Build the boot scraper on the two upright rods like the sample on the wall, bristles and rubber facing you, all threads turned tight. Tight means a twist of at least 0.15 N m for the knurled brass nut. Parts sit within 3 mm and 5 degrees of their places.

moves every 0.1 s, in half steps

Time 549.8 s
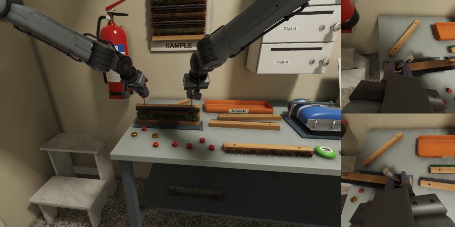C524 R520561439492574567599500512020e567469343 L467561446526574562592500461021e385472386

R500546500 L499546498
R500530500497500499516 L499530498498500501515
R500516500 L500516500
R502504499500500500500
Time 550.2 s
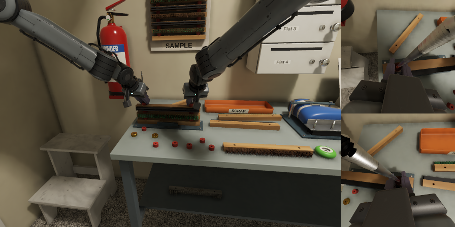C524 R520568439492575566599500512020e564471345 L467568446526574562592500461021e389474387

hold
hold
hold
hold
hold
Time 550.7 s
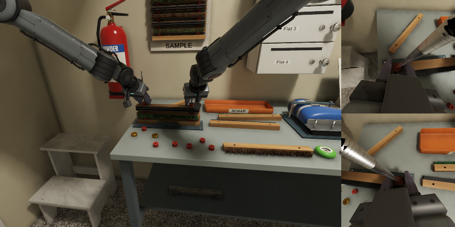C524 R520568439492574566599500512036e565471345 L467568446526574562592500461036e389474387

R501492483 L492492484
R508482463499498498521 L485482467
R521476438495494499500e547466469 L477482446
R541474428492488498500 L469490437500502500500
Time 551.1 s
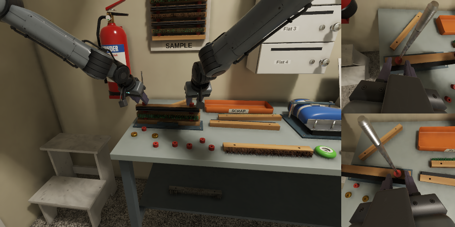C524 R522565431491576565599500514038e570467341 L464565439526575561592500461036e385472383

R567482426485476495500 L460510435502502499500
R586494429480466494500 L454532437502502499500
R597498432476462491500 L455546441500502500500
R599498432476460487500 L454548448e498496489
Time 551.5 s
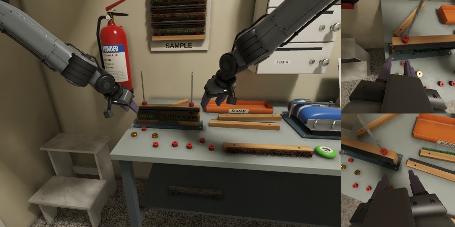C524 R540562415482585550593499537057e593452340 L455571425527574561592500460036e381468378

R598496431476456484500 L462538460
R598496431475452482500 L475526478500496500500
R601496431476446480500 L490514492
R603496435478442476500
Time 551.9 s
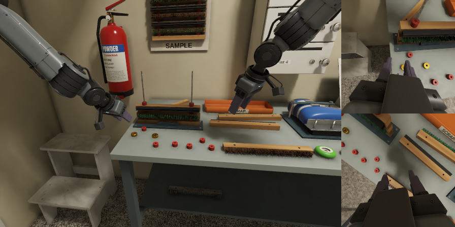C524 R562561399480594526573496568057e612436349 L449577419526574562592500461036e382468376

R603498435480440475500 L497502499
R604502436481438476500
R602502440484440477500 L500500500
R593502448486446478500
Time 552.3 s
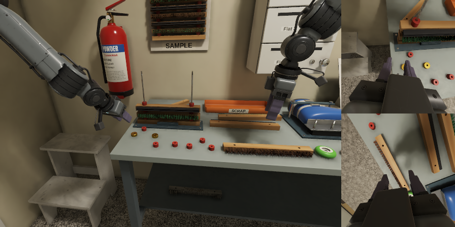C524 R585561385491599506534498594057e621425358 L449577419526574562592500461036e382468376

R568512461491460482500
R542522477495474489500
R519524489497488495500
R505518497
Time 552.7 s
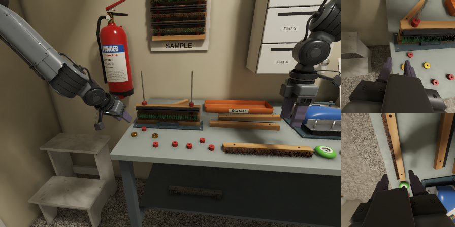C524 R595565379500600500512500599057e621426359 L448577419526574562592500461036e382468377

R500512500
R500508500
hold
R500502500
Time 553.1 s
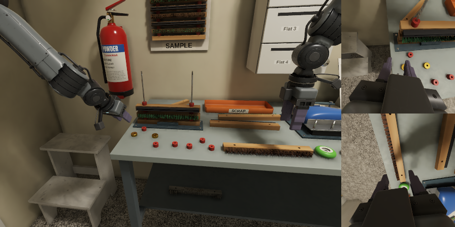C524 R595567379500600500513500599057e620427358 L448577420526574562592500461036e382468377

hold
R500500500
R498502501
R489512502
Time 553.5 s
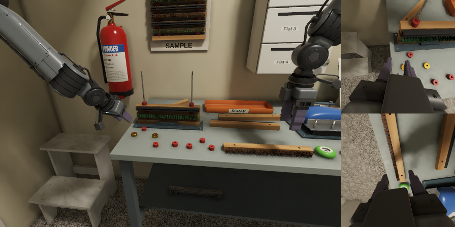C524 R595567379500600500513500599057e620428358 L449577420526574562592500461036e382468377

R476526503
R460544503
R448558506
R440568506
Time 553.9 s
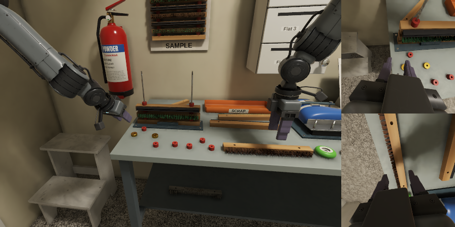C524 R586578380500600500513500599057e613438355 L449577419526574562592500461036e382468377

R443570507
R461566505
R482556501
R496542500
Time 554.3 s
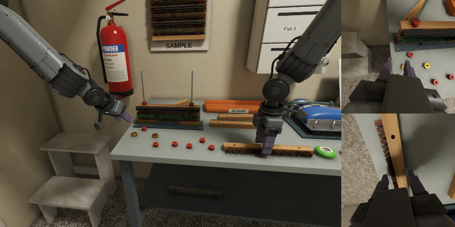C524 R578592381500600500513500599057e603453355 L448577420526574562592500461036e382468376

R500530500
R502516499
R500506500
hold
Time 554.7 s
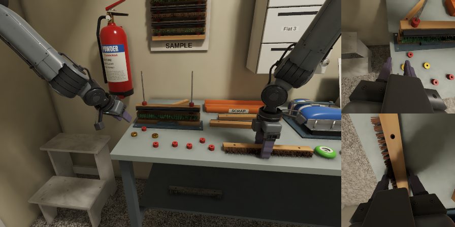C524 R578595381500600500513500599057e600456355 L449577419526574562592500461036e382468376

R501498502502500499472
hold
hold
R500500500
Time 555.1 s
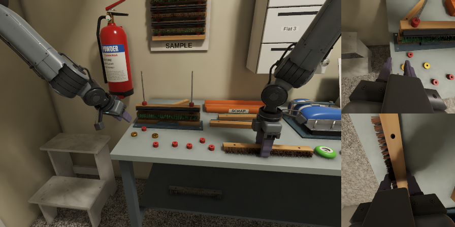C524 R578595381500600500513500599044e600456355 L448577419526574562592500461036e382468377

hold
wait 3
R500480500
R497456502
R481432507
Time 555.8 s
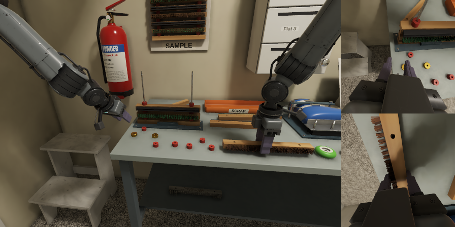C524 R578590381500600500513499599043e603452354 L448577420526574562592500461036e382468377

R457416517503500498500
R428418528508500498500
R409428532508500498500
R401434537508500498500
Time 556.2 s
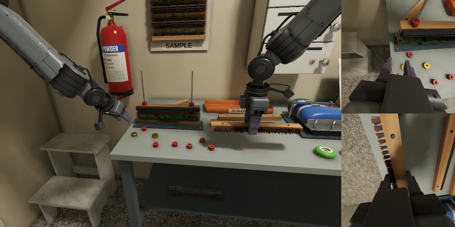C524 R564573387502600505513495599043e607446352 L449577419526574562592500461036e382468377

R401436542508500498500
R403436540506500499500
R401438542506500499500
R402440543503502498500
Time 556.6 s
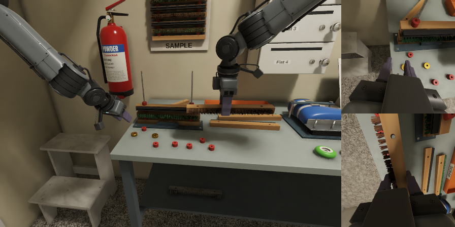C524 R542559396504599510513490599043e602451351 L449577420526574562592500461036e382468376

R403440545502502499500
R402440550
R403444552502502499500 L500500500
R408444556500502500500
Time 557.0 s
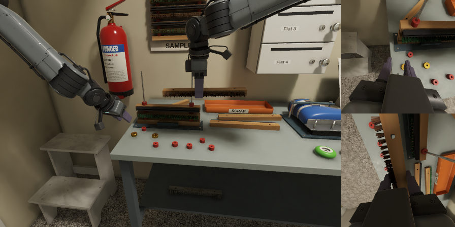C524 R521546406505599511514489598043e594464365 L448577419526574562592500461036e382468376

R413444565496500500500
R415444568494500501500e431548570
R418448573493500504500e420544553
R429450579493500504500e415538540
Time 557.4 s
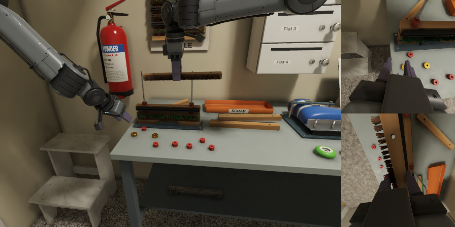C524 R502534422503600507514493599043e580475383 L448577419526574562592500461036e382468376

R436454576492500502500
R451464565492500502500
R463476551495500503500
R478494530497500502500
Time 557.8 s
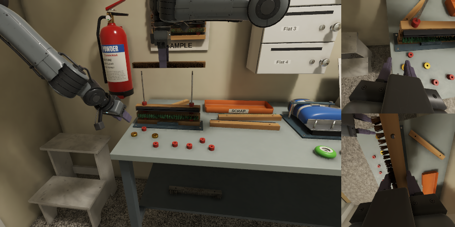C524 R491526436501600501514499599043e564480389 L448577420526574562592500461036e382468376

R491506515
R496510505
R499508503
hold
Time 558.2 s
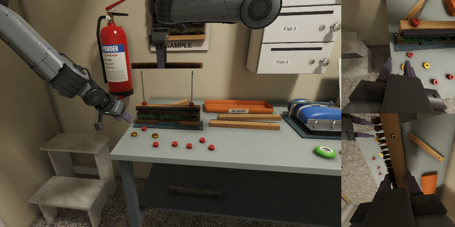C524 R489527438500600500514500599043e561481389 L448577419526574562592500461036e382468376

hold
hold
R500506500
R500514500
